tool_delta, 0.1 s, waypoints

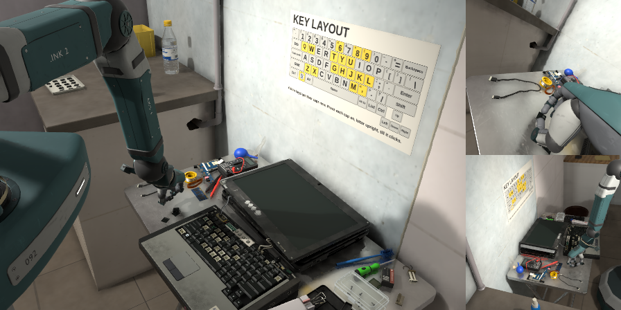R -182 672 881, -16 98 12, 51 -2 86, 5, tips 18 31 106, 18 60 109, 7 43 68. Base. Camera 695, 0 51 86, 100 0 0

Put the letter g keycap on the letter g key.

R494487479506490490497t500500499i501497498m500500500 B500500500
